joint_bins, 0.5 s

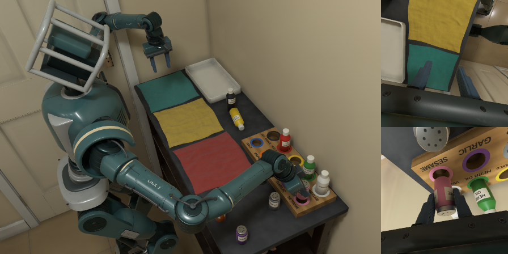R joints 65 60 -67 78 -120 61 -147, 611 -446 890, 52 -12 -85, 21 98 -1, 35. L joints 107 61 -86 119 -74 101 -30, 373 246 1056, 1 -1 -100, -100 -1 -1, 50. Torso joints 369. Base. Camera 89 -1001 1897, 21 69 -69, 92 -38 -11

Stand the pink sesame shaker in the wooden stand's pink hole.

127 128 128 127 128 126 128 70 128 128 128 128 128 128 128 117 128 128 128 128
